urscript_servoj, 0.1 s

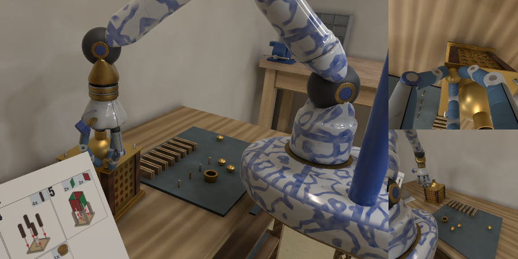R joints -40 37 0 92 0 51 52, 446 326 165, 0 0 -100, 98 -20 0, 18, tips 0 -17 147, 14 9 146, -14 9 146. Torso joints 577. Base. Camera -58 820 542, 46 -80 -39, -85 -52 6
servoj([-0.7007, 0.6459, 0.0030, 1.6102, -0.0054, 0.8883, 0.9106])
rq_move(223)
set_thumb([0.000, -0.017, 0.147])
set_index([0.014, 0.009, 0.146])
set_middle([-0.014, 0.009, 0.146])
set_torso([0.577])
set_base([0.000, 0.000, 0.0000])

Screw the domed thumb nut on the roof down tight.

servoj([-0.7604, 0.6428, -0.0761, 1.6130, 0.0512, 0.8889, 1.1934])
rq_move(249)
set_thumb([0.000, 0.002, 0.136])
set_index([-0.007, -0.005, 0.132])
set_middle([0.008, -0.007, 0.130])
set_base([0.000, 0.000, 0.0002])
